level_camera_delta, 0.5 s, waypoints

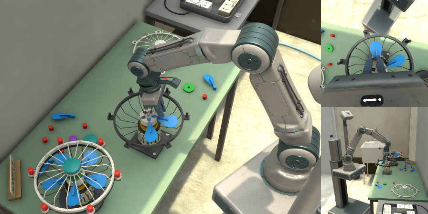R 0 1023 824, 25 97 -5, -23 1 -97, 13. Base. Camera 1199, 0 77 64, 100 0 0

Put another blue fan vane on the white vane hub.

R591514619522547518500 B500500500
